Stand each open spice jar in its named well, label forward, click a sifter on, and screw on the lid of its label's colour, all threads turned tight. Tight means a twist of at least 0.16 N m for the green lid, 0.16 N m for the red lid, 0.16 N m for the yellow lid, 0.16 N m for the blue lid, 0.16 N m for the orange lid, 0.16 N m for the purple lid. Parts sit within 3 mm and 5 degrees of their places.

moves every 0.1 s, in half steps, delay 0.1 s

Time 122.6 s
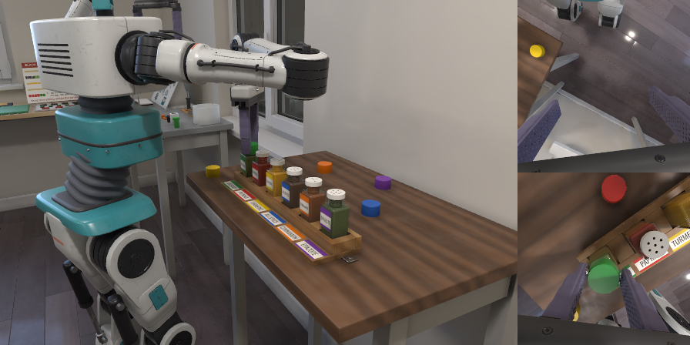C519 R491574520500600500479500402049e520517451 L422513589500600500410500543128e359469623

R500500500500400500500
R500500500500400500500
R500500500500400500500
R500500500500400500500
R500500500500400500500e501494494
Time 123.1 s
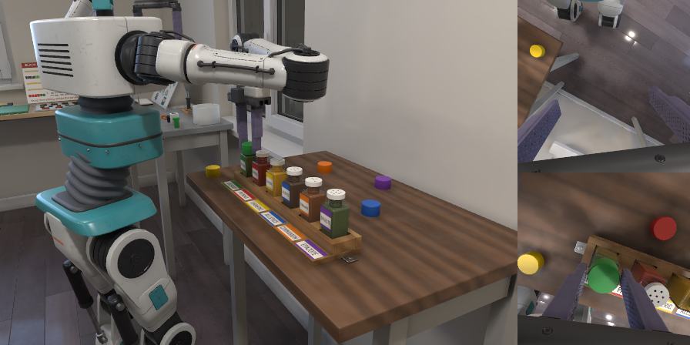C519 R491574520500600500568500427049e520518451 L422513589500600500410500543128e359469623

R500500500500400500500
R500500500500402500500
R500500500500404500500
R500500500500416500500
R500500500500434500489
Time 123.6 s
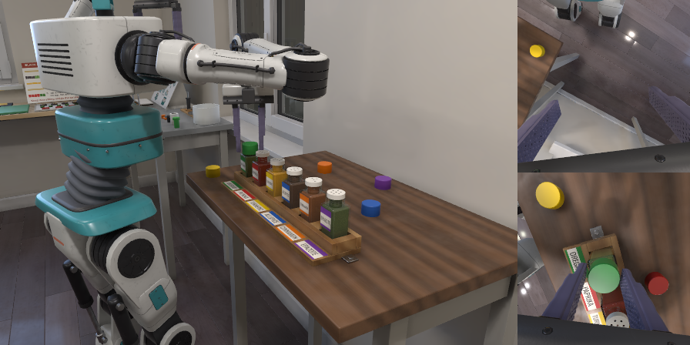C519 R491574520500600500599500511049e520518451 L422513589500600500410500543128e359469623

R500500500500464500500
R500500500500488500500
hold
hold
hold
R500500500501506502495
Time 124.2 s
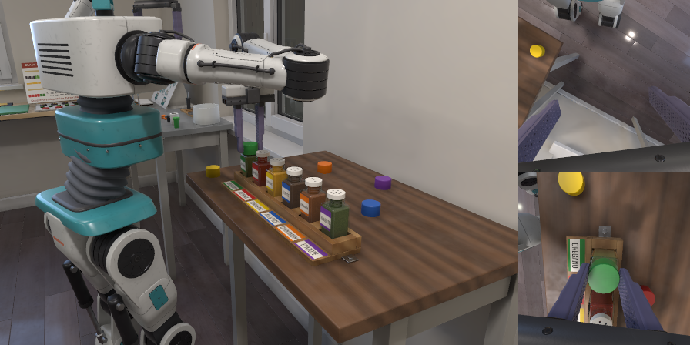C519 R491574520500600500594500534042e520518452 L422513589500600500410500543128e359469623

R500500500501528502500
R500502500500556500500
R500502500500580500500
R500502500500596500500e501494497
R500502500500604500500
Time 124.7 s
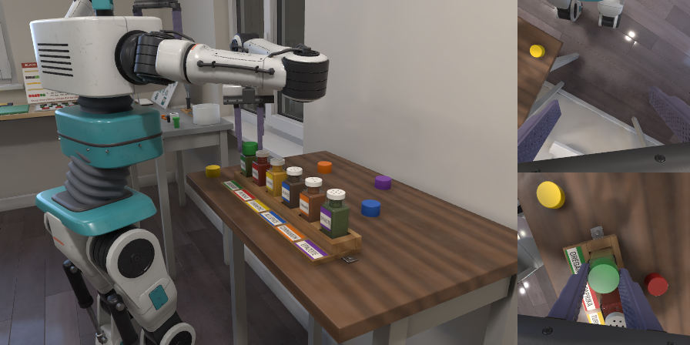C519 R491574520500600500600500495042e520518451 L422513589500600500410500543128e359469623

R500502500500606500500
R500502500500606500500
R500502500500604500500
R500502500500604500500
R500502500500606500500
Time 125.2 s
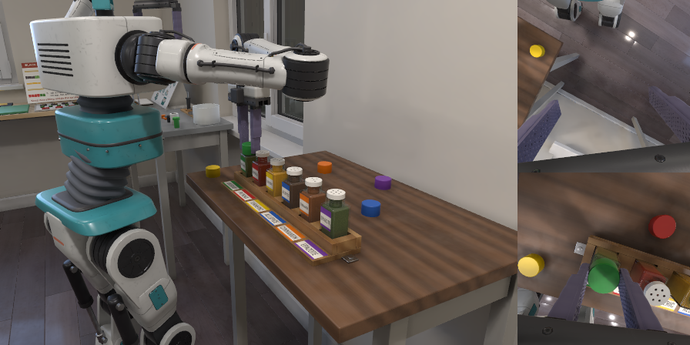C519 R491574520500600500550500413042e520518451 L422513589500600500410500543128e359469623

R500502500500606500500e501494497
R500502500500602500500
R500502500500588500500
R500502500500570500500
R500500500500548500500
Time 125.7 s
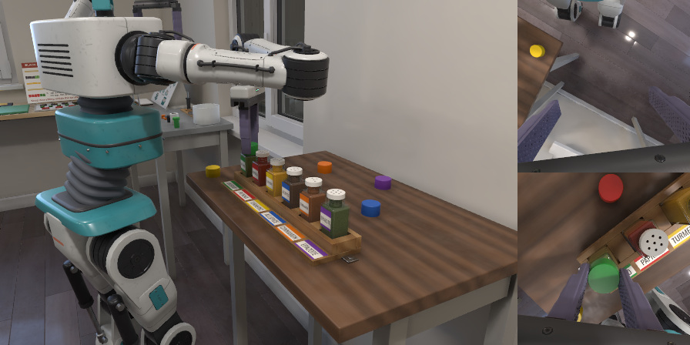C519 R491575520500600500459500409043e520518451 L422513589500600500410500543128e359469623

R500500500500530500500
hold
hold
R502500499500504500518
hold
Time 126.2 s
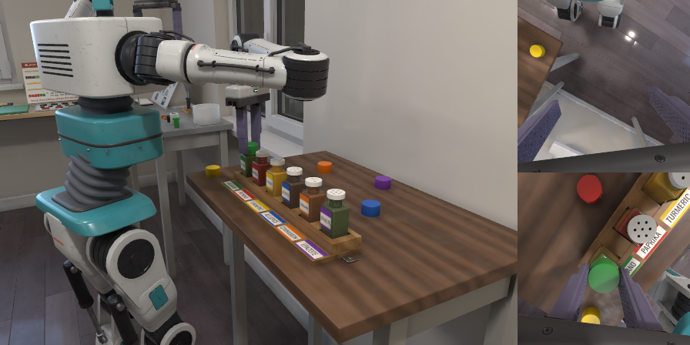C519 R491575520500600500440500420042e520518451 L422513589500600500410500543128e359469623

hold
hold
hold
hold
R498490501
R498476501500498500500
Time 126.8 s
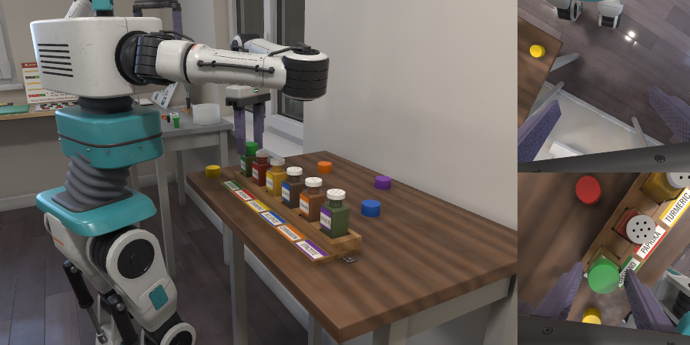C519 R491575520500600500438500421060e520518451 L422513589500600500410500543128e359469623

R497456502500494500500
R490446507500484500500
R477458520500460500500
R465480530500438500500
R456496538500422500500e512500576
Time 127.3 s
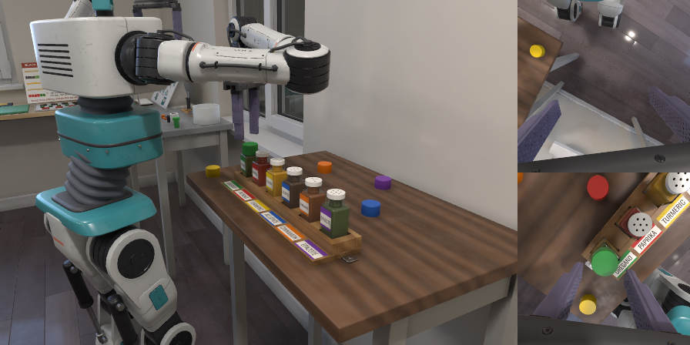C519 R488564522500600500452500412060e522515457 L422513589500600500410500543128e359469623

R449508543500412500500e509494580
R447526544500410500500e505498578
R449544543500410500500e501514574
R449554543501410502500e493528574
R447558544501410502500
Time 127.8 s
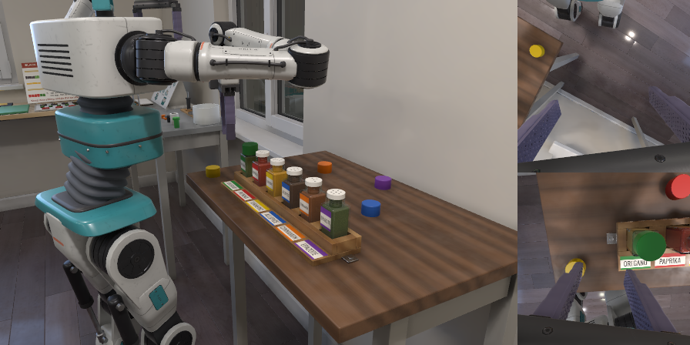C519 R475569534500600500532499405060e524516479 L422513589500600500410500543128e359469623

R453556541500416500500
R458548535503426501500
R472532523503450501500
R486516512501474502500
R494506506501490502500
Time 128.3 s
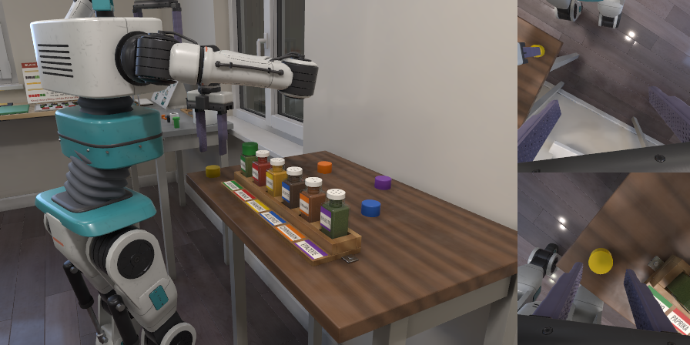C519 R463582543500600500586500449060e520524496 L422513589500600500410500543128e359469623

hold
hold
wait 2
R500502500
R501512497
R501528497
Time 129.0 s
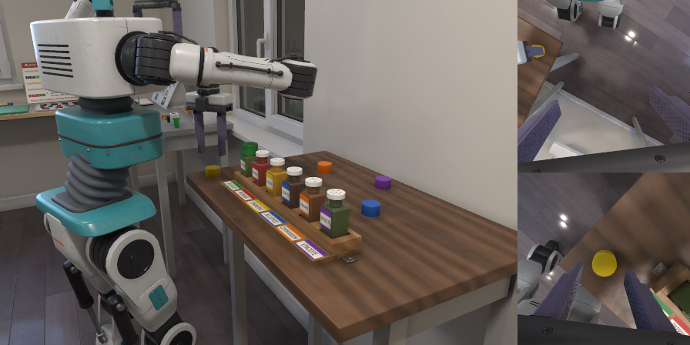C519 R462583544500600500588500453060e520525496 L422513589500600500410500543128e359469623

R502550499
R502564499
R500552500
R500530500502500499476
R500514500
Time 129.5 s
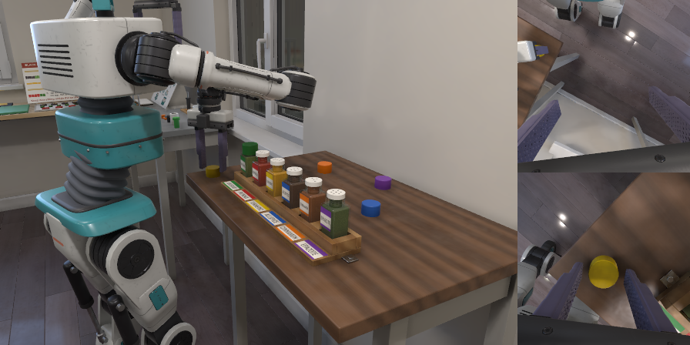C519 R462596544499600500588500453060e519532494 L422513589500600500410500543128e359469623

R500506500
hold
hold
hold
R500492500498500501494
